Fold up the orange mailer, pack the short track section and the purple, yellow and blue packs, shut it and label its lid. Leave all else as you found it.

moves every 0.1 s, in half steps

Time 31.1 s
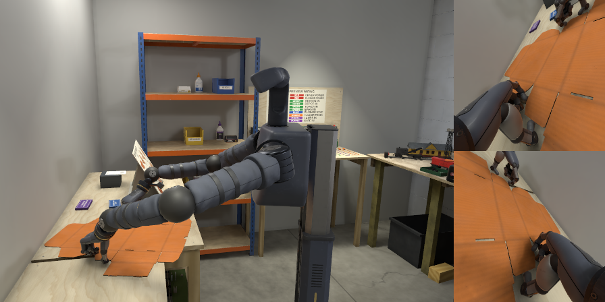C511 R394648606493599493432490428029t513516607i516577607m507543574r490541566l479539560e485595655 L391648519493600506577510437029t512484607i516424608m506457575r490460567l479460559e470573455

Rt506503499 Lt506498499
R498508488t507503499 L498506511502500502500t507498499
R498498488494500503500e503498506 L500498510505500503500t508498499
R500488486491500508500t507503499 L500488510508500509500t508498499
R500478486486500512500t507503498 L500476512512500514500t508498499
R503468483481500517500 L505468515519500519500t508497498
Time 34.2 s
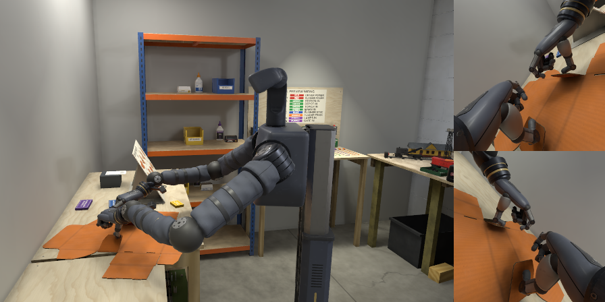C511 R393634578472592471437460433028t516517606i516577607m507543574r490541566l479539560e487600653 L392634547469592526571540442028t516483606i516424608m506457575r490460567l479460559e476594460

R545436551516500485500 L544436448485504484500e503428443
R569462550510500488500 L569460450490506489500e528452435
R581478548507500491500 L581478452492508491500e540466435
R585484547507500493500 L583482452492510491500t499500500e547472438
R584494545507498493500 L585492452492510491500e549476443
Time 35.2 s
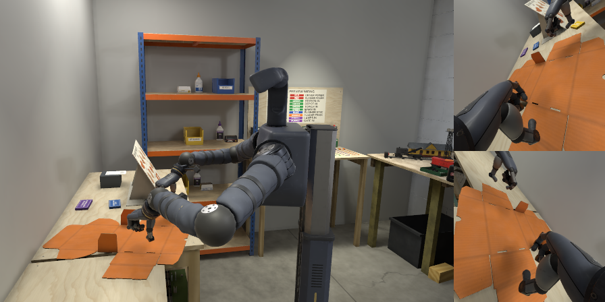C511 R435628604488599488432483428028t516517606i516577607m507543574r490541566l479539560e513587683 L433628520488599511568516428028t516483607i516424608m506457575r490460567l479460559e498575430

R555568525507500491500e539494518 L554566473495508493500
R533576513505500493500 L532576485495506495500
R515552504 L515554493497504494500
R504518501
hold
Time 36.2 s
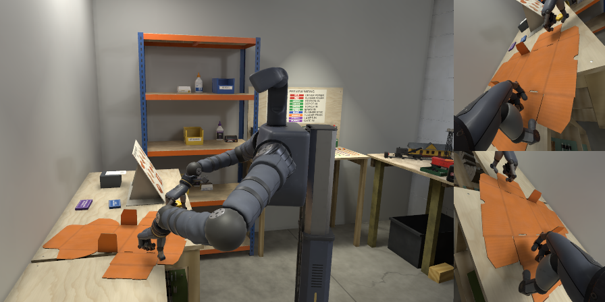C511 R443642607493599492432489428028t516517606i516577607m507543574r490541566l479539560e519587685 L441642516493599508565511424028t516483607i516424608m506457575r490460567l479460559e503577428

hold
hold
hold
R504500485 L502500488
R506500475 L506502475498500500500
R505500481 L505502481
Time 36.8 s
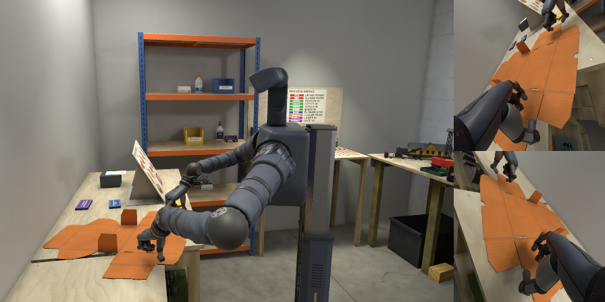C511 R444642605493599492432489428028t516517606i516577607m507543574r490541566l479539560e518589684 L441642513493599508565510424028t516483607i516424608m506457575r490460567l479460559e504576427

hold
hold
hold
L500498500
hold
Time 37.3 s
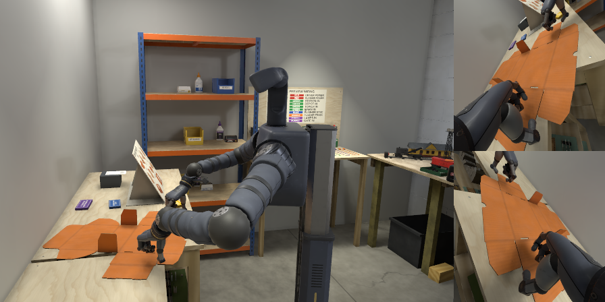C511 R444642604493599492432489428028t516517606i516577607m507543574r490541566l479539560e518589684 L442642512493599508565510424028t516483607i516424608m506457575r490460567l479460559e505576427

R502498500
R502498500
hold
hold
R500520498 L500522502
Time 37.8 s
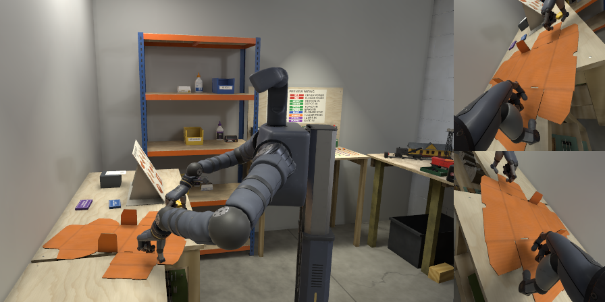C511 R444642604493599492432489428028t516517606i516577607m507543574r490541566l479539560e518589684 L442642512493599508565510424028t516483607i516424608m506457575r490460567l479460559e505576427

R499538496 L500540502
R499536496 L501536504
R499524494 L501522506
R500510490 L502510510
R502506488 L502506514t501500500
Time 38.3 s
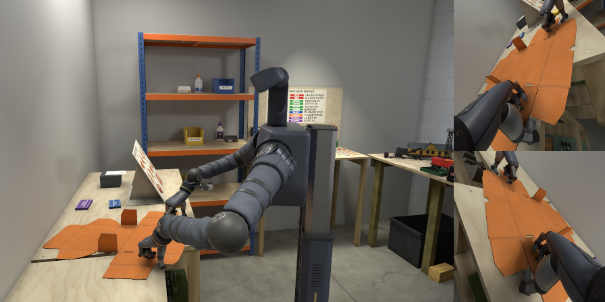C511 R444648602493599492432489428028t515517606i516577607m507543574r490541566l479539560e517592682 L442648514493599507565510424028t515483606i516424608m506457575r490460567l479460559e503579429

R500506486t501500500 L501506516
R498506486 L498506514t502500500
R498506486500500500500 L500506512t503499500
R498506490t504502500 Lt504498500
Lt506498500
Rt506503499 Lt506497499
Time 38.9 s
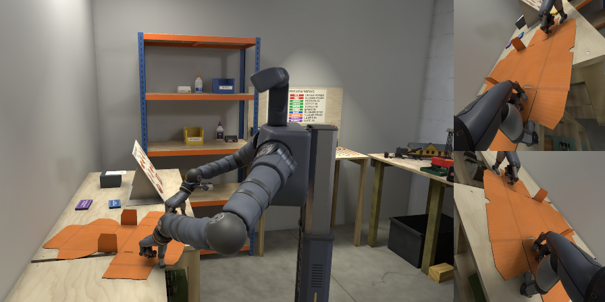C511 R444648601493600494432490427030t513515607i516577607m507543574r490541566l479539560e516593681 L442648515493600507564510424029t513484607i516424608m506457575r490460567l479460559e502580429

R499504492 L499506508t507497499
R498496490494502503500t507504499 L500498510507500503500
R500486490491502506500 L500488510511500506500t508497499
R502478489486502512500t508504498 L502478512516500512500
R504470487481500517500 L504470513521500517500t508496498
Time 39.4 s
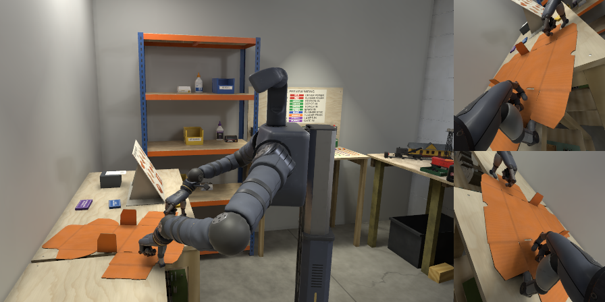C511 R444645601486598488432482429030t513516608i516577607m507543574r490541566l479539560e519592682 L441646515487598514563519425029t514484608i516424608m506457575r490460567l479460559e505579428

R508464485475500522500t508505497 L507462515526500520500t508496497
R507460479472500525500t508505497 L508458521530500523500t508495497
R505460471470500525500t509505497 L507458529532500523500t509495497
R504462463469502523500 L506460537532500521500t509496497
R502470451475502518500t510501498 L504468552525500518500
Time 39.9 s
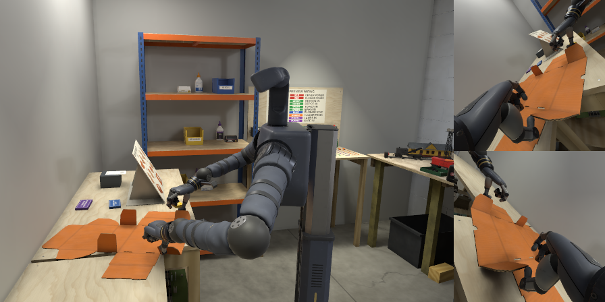C511 R444632595465587465440451437022t517524604i516577607m507543574r490541566l479539560e527590686 L442633521468587537555549433022t516477604i516424608m506457575r490460567l479460559e515579424

R500478441482500513500t508498500 L504478560518498513500t508502500
R501492433t506495502 L503492568t507505502
R496496428498502500500t503495501 L500496573502498502500t503505501
R496510428504502497500t499495501 L500508573495500497500t502505501e463558545
R497526432505500495500t498496501 L501524569495500495500e463554547
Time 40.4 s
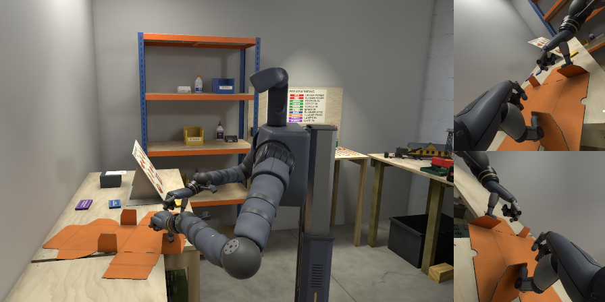C511 R444632576464585462441447438027t523518606i516577607m507543574r490541566l479539560e525608674 L443632540466585540555553435027t524482606i516424608m506457575r490460567l479460559e512597433

R499542443505500495500t497497501 L501540557495500497500t499504501e477552546
R499548458504500497500t499497500 L501548542495500497500t498503500e490546540
R500544474t497498500 L502546526t497502500e499534529
R502536486t496499500 L500536514t496501500e505524517
R501522494t496500499 L499522504t495500499e506514509
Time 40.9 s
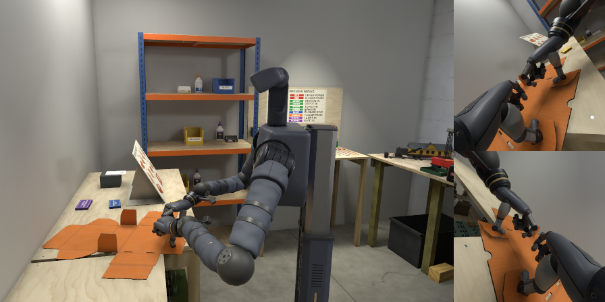C511 R444641568465586464441450437029t517516607i516577607m507543574r490541566l479539560e523617664 L444641548468587538556550434029t520484607i516424608m506457575r490460567l479460559e509607442

Rt497500499 L498520500t494499499e507510505
R494518501 Lt495500499e507510503
R494518501500502500500t499499500
hold
R492516501498500500500
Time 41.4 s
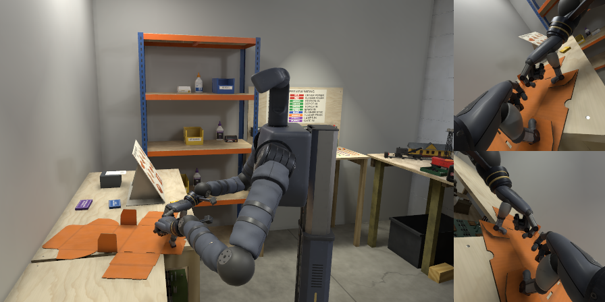C511 R445642568466587465440451437028t515517606i516577607m507543574r490541566l479539560e523618663 L444642548468587537556549433028t516483606i516424608m506457575r490460567l479460559e508608443

R492516501
hold
R492512503 L489512496502500502500
R492486513503500495500 L488486486498500498500t497501500
R490454524511500490500 L486454474491500493500
R486426537514498488500t500500499 L484426464486502488500
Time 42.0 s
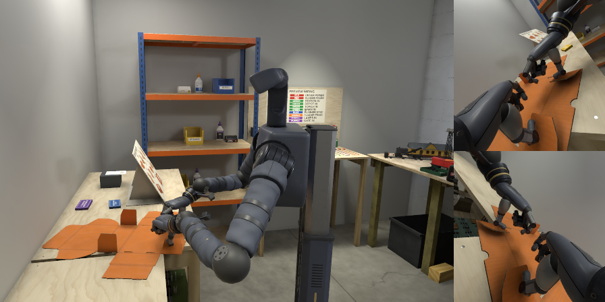C511 R443638571470590469437457435029t515516607i516577607m507543574r490541566l479539560e519615665 L442638545471590533559544432028t514483607i516424608m506457575r490460567l479460559e505603440

R485418543519498483500t501501500 L484420452481502483500t501500500
R475418522520494485500 L485432432483500485500t502499500
R464428492519490491500 L484448413488498490500
R453466461519488493500 L476464405493498493500
R446510442519486493500 L468476404493498493500t501500500
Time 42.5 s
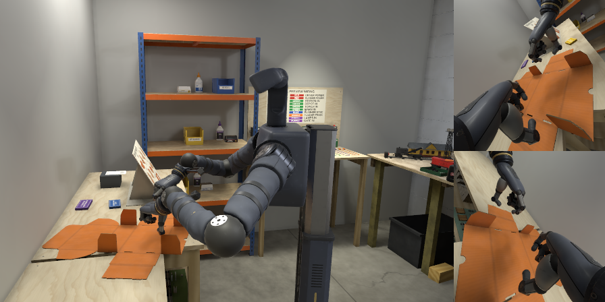C511 R435620573482597485438476425028t516517607i516577607m507543574r490541566l479539560e498603664 L438621525481596521563528428027t515482607i516424608m506457575r490460567l479460559e503580429

R450546445517486493500 L458490407493498493500
R461568460517488495500 L453502410493498493500
R478582475517488495500 L449512413493498493500
R492582487515490495500 L448520417493498493500
R499554494510494498500 L451540425491498493500
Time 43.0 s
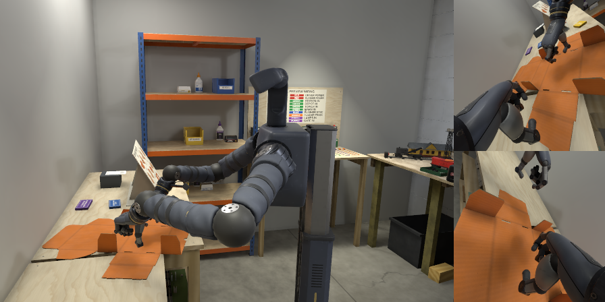C511 R427638564489599499447494416028t516517607i516577607m507543574r490541566l479539560e488605650 L425623500488598514566519427027t516483607i516424608m506457575r490460567l479460559e507573425

L459562438491498493500e485508509
L471584462493498493500e482520513
R500500502500500500500 L483588481493498495500
L493560495
L498520498
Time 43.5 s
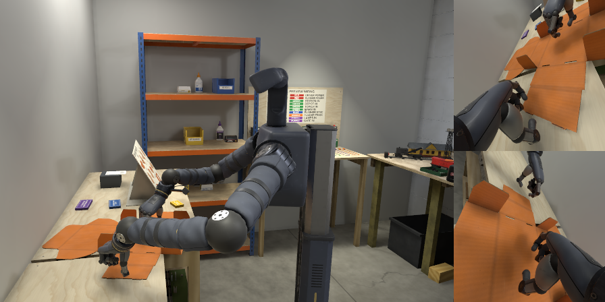C511 R427640563489599501448495415028t516517607i516577607m507543574r490541566l479539560e488605649 L418642490493599508568511427027t516483607i516424608m506457575r490460567l479460559e503579429

hold
hold
hold
hold
Rt500500501i500501502m499500501
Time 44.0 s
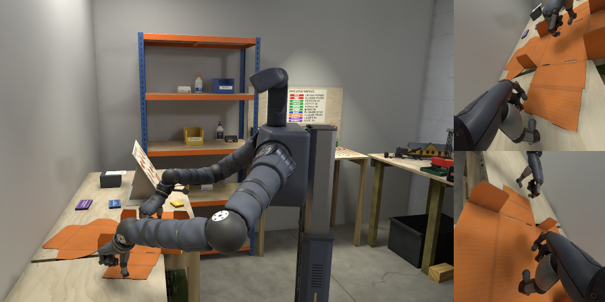C511 R427640563489599501448495415028t516517607i516577607m507543574r490541566l479539560e488605649 L418642490493599508568511427027t516483607i516424608m506457575r490460567l479460559e503579428

Rt501496508i500507510m499501512
Rt501486515i502518516m498514535
Rt498476515i504524514m499537547
Rt499475509i506520507m501558538
Rt499485502i506510501m502550517
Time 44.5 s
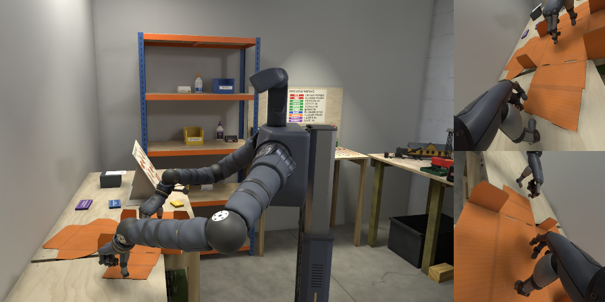C511 R427640564489599501448495415079t516495624i520602625m505576623r490541566l479539560e488605649 L418642490493599508568511427027t516483607i516424608m506457575r490460567l479460559e503579428

Rt500494500i504503500m502530503
Rt499497499i502501500m500511499
Rm500504500
Rt499506501i500498501m500498500
R500512500t500515502i500490501m500489500 L498516502500498500500
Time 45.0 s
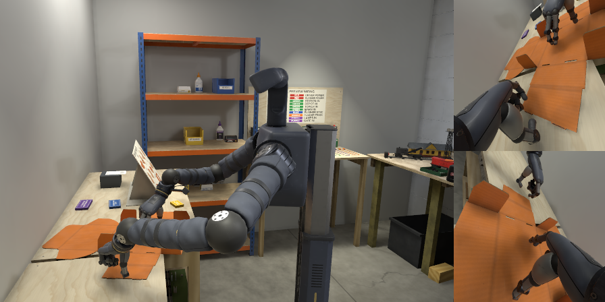C511 R427640563489599501448495415096t515488623i524605624m506606625r490541566l479539560e488605649 L418642490493599508568511427027t516483607i516424608m506457575r490460567l479460559e503579428

R500528500t500515502i500488501m500488500 L499534504
R500534500i500488500m500488500 L499536506
R500528500i500489500m500488500 L499524506
R502528502i500489500m500488500 L499512508
Rt502509500i500488500m500488500 L498506512
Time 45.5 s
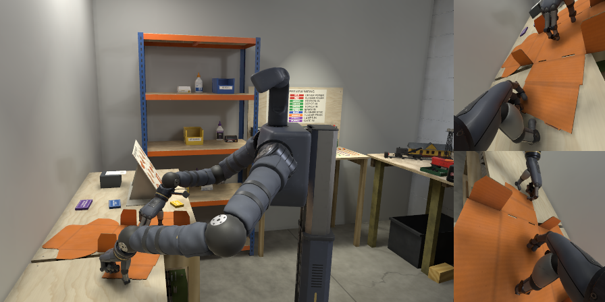C511 R427644563489599502448496415077t512495624i523586626m506586625r490541566l479539560e488606648 L418648491492599508569511428027t516483607i516424608m506457575r490460567l479460559e502582430

Rt503513501i500490500m500494500 L497504517500500498500
Rt504515501i500495500m500495500 L497504517
R499530508m500496500 L496504515
hold
Rt503515501 Lt504499499
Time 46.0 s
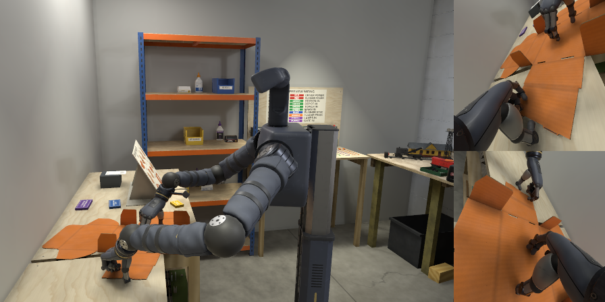C511 R427644563489599502448496415071t512495623i524586625m506577625r490541566l479539560e488606648 L419648493493599507569510428029t513484607i516424608m506457575r490460567l479460559e501582431

Rt503515501 L494504511t505498499
hold
Rt503508501i500498500m500498499 L496496511505500503500t505498499
Rt504527501i499489499m500489497r500500498l500500498 L496486511507500505500t506497499
Rt505544497i499480498m499482494r500500497l500500497 L496474513511498508500
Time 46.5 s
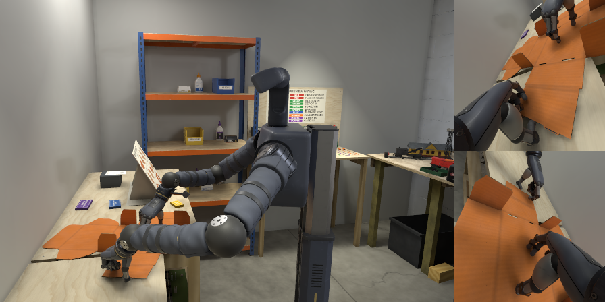C511 R427644563489599503448497415067t512496624i523584625m506570624r490541565l479539559e488606648 L418646493490599510568514428029t514484607i516424608m506457575r490460567l479460559e502582430

Rt506553493i498476497m499481493l501500497 L498468514514498512500t506497498
Rt506554491i499479496m500488495r500500497l501500497 L499466518514500512500t507496498
Rt507551488i499487497m500496499r500500497 L497470521514500512500t507497498
Rt505494501i502513503m501520507r500500502l500500502 L496472525516500512500
Rt500473507i502519505r500500502l500500502 L498472514514498514500t500501500
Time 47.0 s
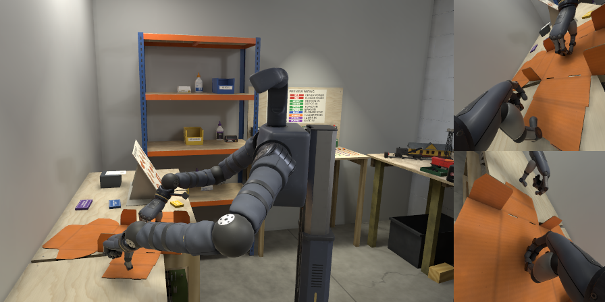C511 R426645563489599500448495415005t517542618i522558620m506565623r490540563l479539557e489607648 L418637497478595523565532431025t521480605i516424608m506457575r490460567l479460559e507580427

Rt499472507i502524506 L502476512512498512500t496502501
Rt498474505i502524504m500508501r500500502l500500502 L500482512510500509500
Rt499473504i502519502m500502500
Rt499471503i502516501 L494500503502500502500
Rt499470503 L496500503
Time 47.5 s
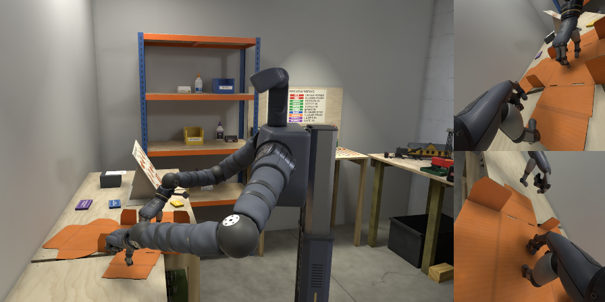C511 R426644562488599500448493415037t515530621i525587626m506577625r490540566l479539559e489607648 L418634499473592528564539434027t517482607i516424608m506457575r490460567l479460559e509580426

Rt500468502i499496500 L498500502
Rt500467502i499490500
Rt501470501i499489500
R502532512 L497502505
Rt503477500 L495504507
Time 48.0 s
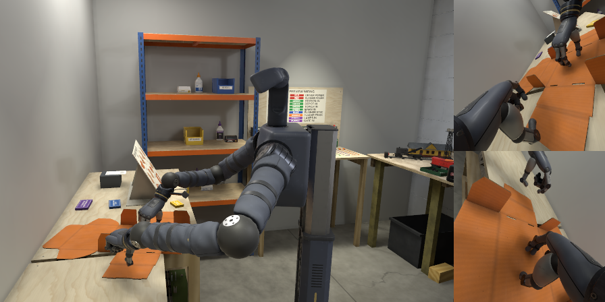C511 R426643562488599501448495415045t513517623i524577626m506577625r490540566l479539559e488606647 L418634499473592528564540434027t516482607i516424608m506457575r490460567l479460559e509580426

Rt503477500
Rt504478500
Rt504478501
Rt504480501
Rt504482500 L498502500
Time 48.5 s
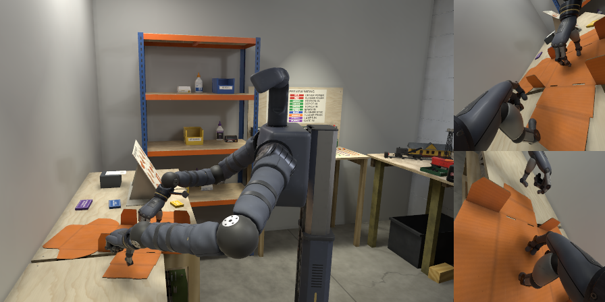C511 R426643562488599501448495415046t514515625i524577626m506577625r490540566l479539559e488606647 L418634500473592529564540434027t516482607i516424608m506457575r490460567l479460559e509580426

Rt505482500
Rt505483499 L497506494495500493500
Rt505484500 L495516483486500486500
Rt505484500 L492520475481500483500
Rt505484500 L493522473481500481500
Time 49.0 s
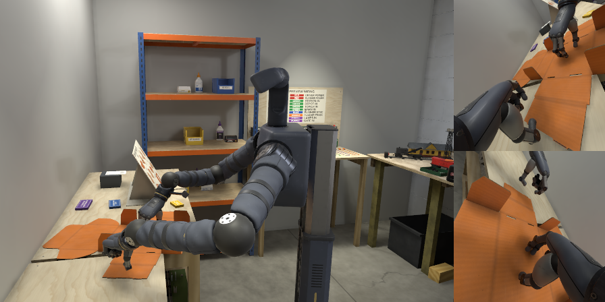C511 R426643562488599501448495415046t515516624i524577626m506577625r490540566l479539559e488606647 L418637495482597519567526430027t516483607i516424608m506457575r490460567l479460559e507579427

Rt505485500 L493520473481500481500
L493522473481500483500
L494534487486500488500e481500509
Rt505486501 L497548505
L496542511
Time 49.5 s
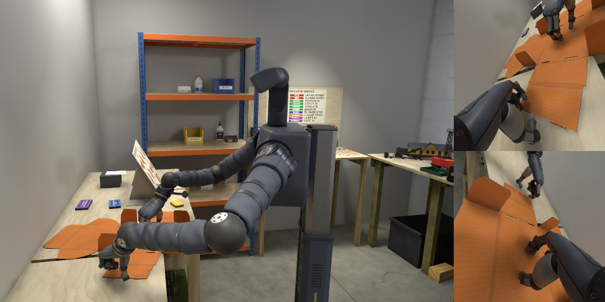C511 R426643562488599501448495415045t515517624i524577626m506577625r490540566l479539559e488606647 L418646491493599508569511428027t516483607i516424608m506457575r490460567l479460559e502580429

Rt505487501 L498530512
L498514512
L498506512
Rt506487501 L499506516
Rt506488501 L499506518
